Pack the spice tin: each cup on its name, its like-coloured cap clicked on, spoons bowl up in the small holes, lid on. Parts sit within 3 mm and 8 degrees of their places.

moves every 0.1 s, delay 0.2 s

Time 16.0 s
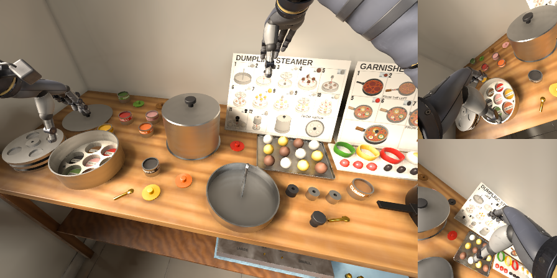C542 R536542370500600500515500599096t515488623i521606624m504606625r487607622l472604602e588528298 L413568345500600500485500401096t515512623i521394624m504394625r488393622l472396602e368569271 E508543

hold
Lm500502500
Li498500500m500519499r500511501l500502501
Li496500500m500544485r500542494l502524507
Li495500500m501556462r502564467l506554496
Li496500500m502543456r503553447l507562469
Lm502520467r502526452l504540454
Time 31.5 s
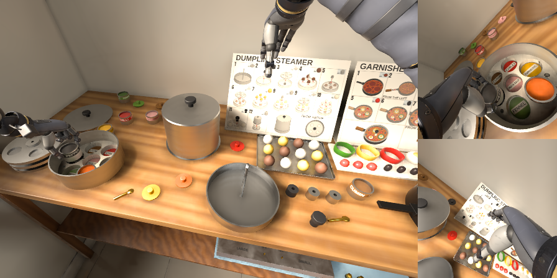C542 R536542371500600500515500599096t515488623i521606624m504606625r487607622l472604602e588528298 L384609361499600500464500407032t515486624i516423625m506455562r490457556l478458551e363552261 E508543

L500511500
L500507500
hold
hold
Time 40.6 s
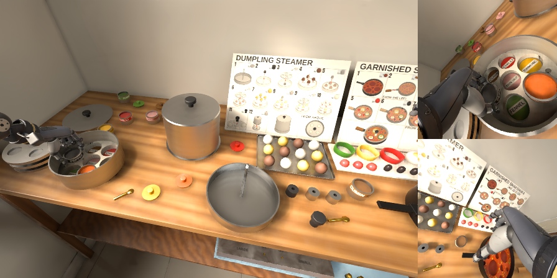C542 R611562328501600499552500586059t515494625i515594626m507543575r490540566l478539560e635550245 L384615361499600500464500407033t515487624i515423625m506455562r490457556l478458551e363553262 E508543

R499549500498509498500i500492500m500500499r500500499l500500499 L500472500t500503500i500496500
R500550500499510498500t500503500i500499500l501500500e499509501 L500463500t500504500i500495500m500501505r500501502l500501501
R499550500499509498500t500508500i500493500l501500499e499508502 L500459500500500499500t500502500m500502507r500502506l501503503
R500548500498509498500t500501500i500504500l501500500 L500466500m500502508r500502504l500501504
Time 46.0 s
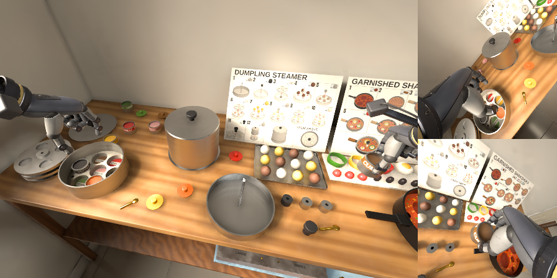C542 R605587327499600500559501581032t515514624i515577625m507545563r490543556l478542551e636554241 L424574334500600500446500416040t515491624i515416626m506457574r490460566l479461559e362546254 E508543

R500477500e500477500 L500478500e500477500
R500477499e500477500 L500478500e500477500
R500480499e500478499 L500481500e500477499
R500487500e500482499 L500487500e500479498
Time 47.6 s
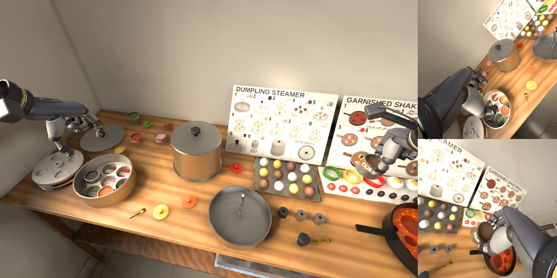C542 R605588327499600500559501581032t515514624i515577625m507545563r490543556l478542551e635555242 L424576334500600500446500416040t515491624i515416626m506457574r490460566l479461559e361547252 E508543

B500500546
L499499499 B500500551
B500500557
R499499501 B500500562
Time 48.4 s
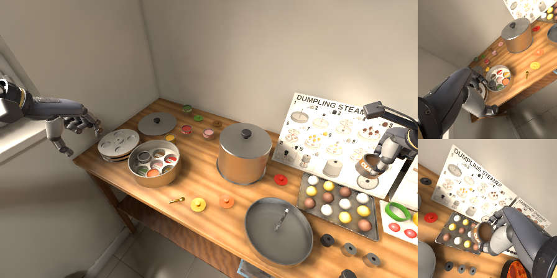C542 R604588327499600500559501581032t514514624i515577625m507545563r490543556l478542551e636555242 L423576334500600500446500416040t515491624i515416626m506457574r490460566l479461559e362546253 E508543

B500500581
B500500583
B500500585
B500500585
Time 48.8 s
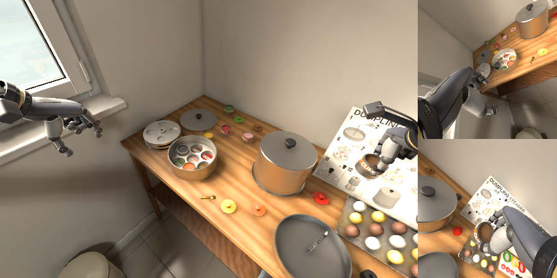C542 R604588327499600500559501581032t514514624i515577625m507545563r490543556l478542551e635555246 L423576334500600500446500416040t515491624i515416626m506457574r490460566l479461559e361546249 E508543

B500500585
B500500584
B500500583
Rt502524496 B500500581
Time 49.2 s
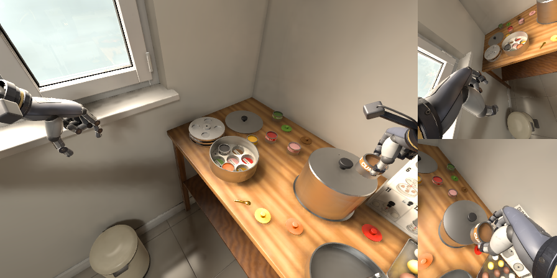C542 R604588327499600500559501581032t514514624i515577625m507545563r490543556l478542551e635555246 L423576334500600500446500416040t515491624i515416626m506457574r490460566l479461559e361546249 E508543

B500500578
B500500574
B500500570
B500500566
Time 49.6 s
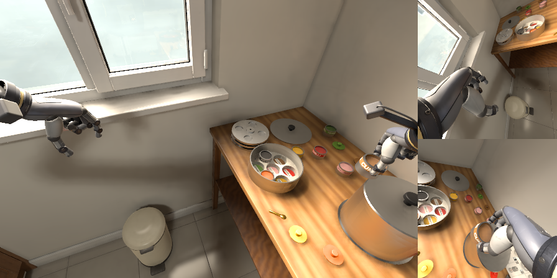C542 R604588327499600500559501581032t514514624i515577625m507545563r490543556l478542551e635555245 L423576334500600500446500416040t515491624i515416626m506457574r490460566l479461559e361546249 E508543

B500500562
L501500500 B500500556
B500500550
R501500499 B500500543
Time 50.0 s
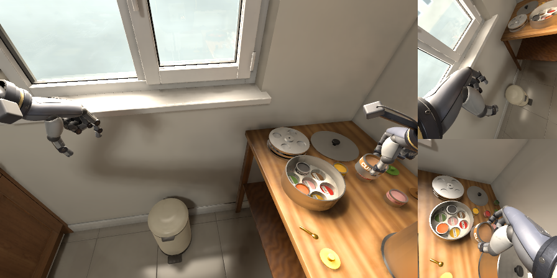C542 R604588327499600500559501581032t514514624i515577625m507545563r490543556l478542551e635555244 L423576334500600500446500416040t515491624i515416626m506457574r490460566l479461559e361546250 E508543

Rt503525495 B500500537
B500500530
L501499500 B500500523
B500500516
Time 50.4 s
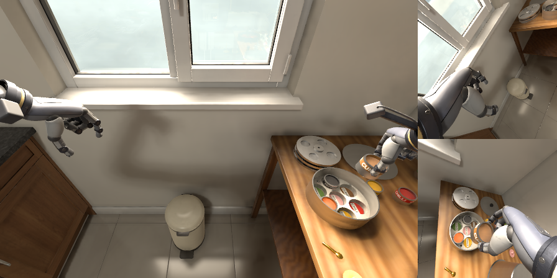C542 R605588327500600500559501581032t514514624i515577625m507545563r490543556l478542551e636555243 L424576334500600500446500416040t515491624i515416626m506457574r490460566l479461559e362546252 E508543

R501500499 L501500501 B500500508
B503500501
B512500493
B524500485
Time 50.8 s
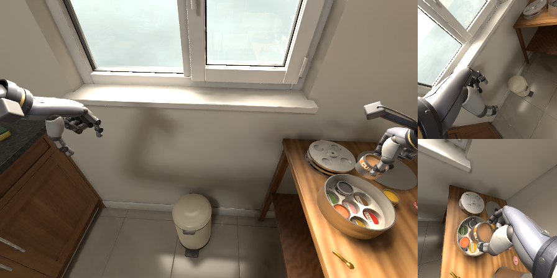C542 R605588327500600500559501581032t515514624i515577625m507545563r490543556l478542551e636555241 L424576335500600500446500416040t515491624i515416626m506457574r490460566l479461559e362547254 E508543

B537499478
R502502506 L502502506 B548499472
B556498468
R502501502 B561498465
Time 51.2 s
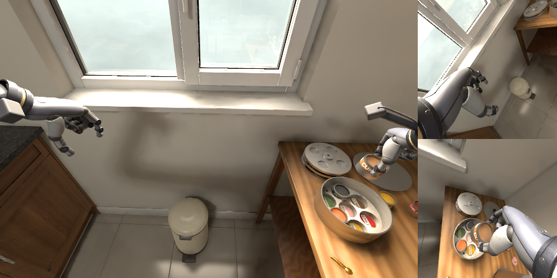C542 R605588327500600500559500581032t515514624i515577625m507545563r490543556l478542551e636555243 L424575335500600501446501416040t515491624i515416626m506457574r490460566l479461559e362547255 E508543

B564498464
B564498466
B560498466
B554498469
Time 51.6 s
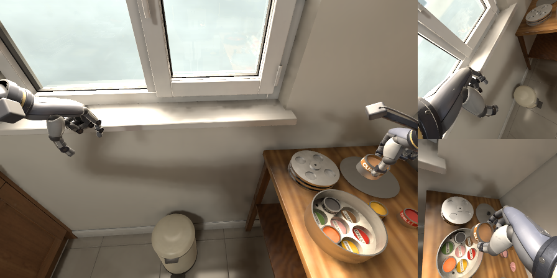C542 R605588326499600500559500581032t515514624i515577625m507545563r490543556l478542551e636555241 L424576334500600500446500416040t515491624i515416626m506457574r490460566l479461559e362547254 E508543

B546499475
B535499482
R498498497 B523500487
hold
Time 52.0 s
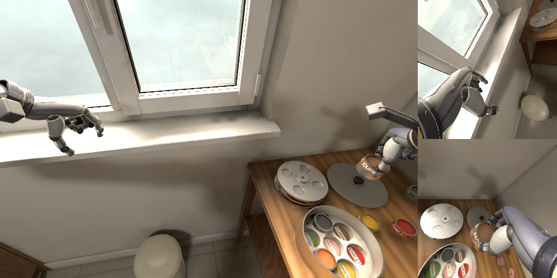C542 R605589326499600499559501581032t515514624i515577625m507545563r490543556l478542551e636555239 L424576334500600500446500416040t515491624i515416626m506456574r490460566l479461559e362547253 E508543

hold
hold
Rt501524496
hold
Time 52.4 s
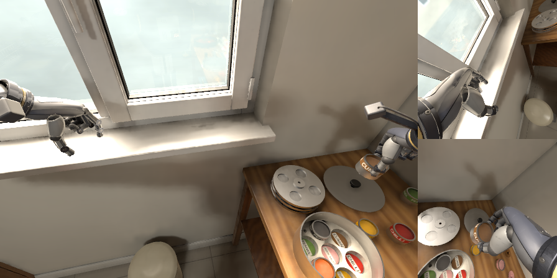C542 R605588327499600500559501581032t515514624i515577625m507545563r490543556l478542551e636555241 L424576334500600500446500416040t515491624i515416626m506456574r490460566l479461559e362547254 E508543

hold
E494501
E475506
E444513
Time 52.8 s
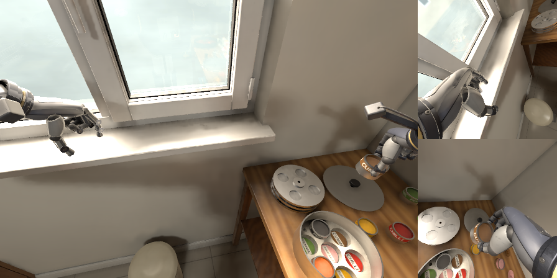C542 R605588327499600500559501581032t515514624i515576625m507545563r490543556l478542551e636555241 L424576334500600500446500416040t515491624i515416626m506456574r490460566l479461559e362547253 E508543

E411522
E381528
E362533
E355535
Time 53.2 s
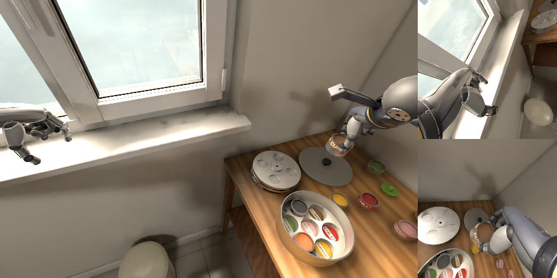C545 R577587351500600500537500593032t515514624i515576625m507545563r490543556l478542551e629554276 L400574314500600500469500405040t515491624i515416626m506456574r490460566l479461559e360545220 E494546

E360533
E378529
E407522
E443514
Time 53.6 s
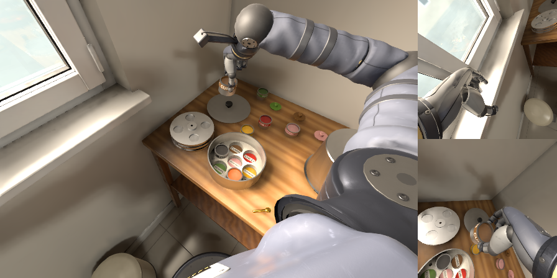C553 R504585376500600499484501599032t515514624i515576625m507545563r490543556l478542551e587552338 L371572253500600500522500402040t515491624i515416626m506456574r490460566l479461559e385543153 E463553

hold
hold
hold
hold
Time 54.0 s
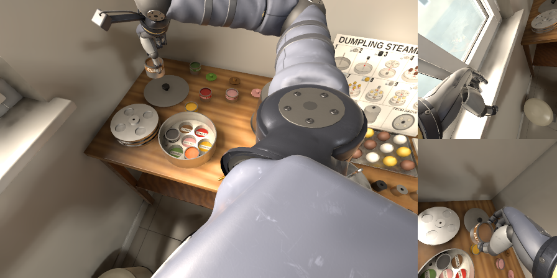C557 R458583372500600499453501589032t515514624i515576625m507545563r490543556l478542551e548550362 L371571213500600500552500415040t515491624i515416626m506456574r490460566l479461559e417542122 E444558

hold
hold
R502504498500496500500
R505509496501492500500
R509515495501487499500
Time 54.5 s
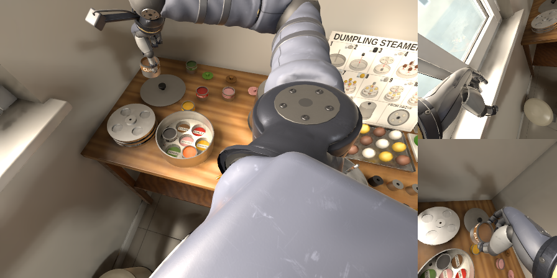C557 R457584371500600499451501587032t515514624i515576625m507545563r490543556l478542551e549550362 L372571212500600500553500415040t515491624i515416626m506456574r490460566l479461559e417542121 E444558

R511520493501484499500
R511523493501482499500
R511523492501481499500
R511523492501481499500
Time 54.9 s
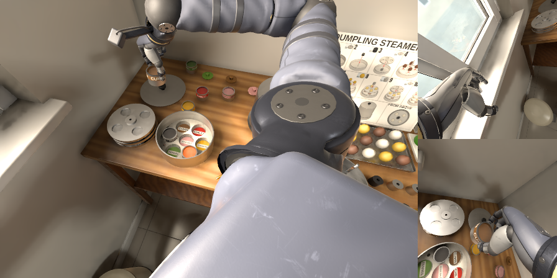C557 R461592369501600501433500574032t515514624i515576625m507545563r490543556l478542551e557550359 L371571212500600500553500415040t515491624i515416626m506456574r490460566l479461559e417542121 E444558

R511523492502481499500
R512523493502481499500
R512522493502482499500
R511523493501482499500
